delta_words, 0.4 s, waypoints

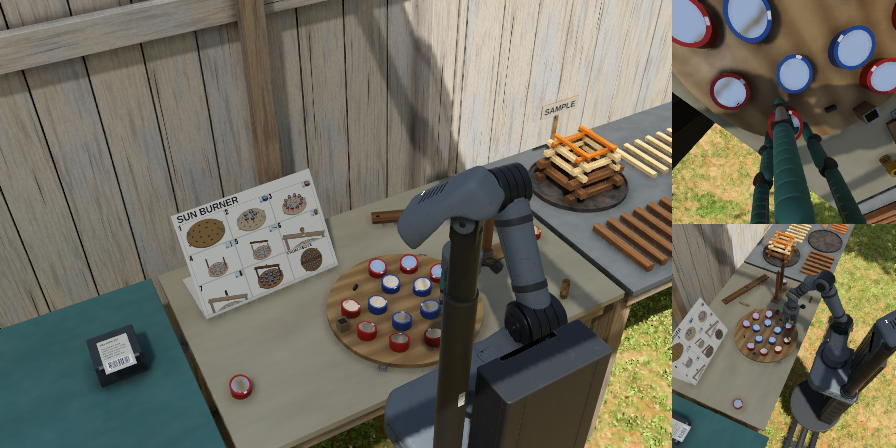R 263 1347 1344, -1 100 -1, -48 0 88, 52. Base. Camera 1409, -3 62 79, 100 4 0

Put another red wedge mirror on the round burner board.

R right 1 down 5 tipaway 0 close 6 B500500500
